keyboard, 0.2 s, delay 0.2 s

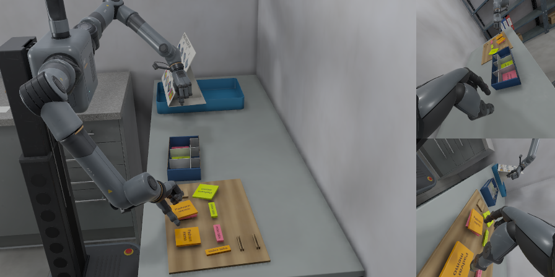R -120 816 1048, 49 87 8, -3 -8 100, 61, tips 16 -7 123, 28 99 125, 6 44 75, -13 40 66. L -138 737 1737, 4 100 -7, -46 9 88, 10, tips 17 -28 124, 25 -65 125, 6 -44 75, -13 -40 67. Base. Camera 909, -1 47 88, 100 3 0

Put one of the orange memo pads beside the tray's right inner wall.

R> f3 s13 l1 x1
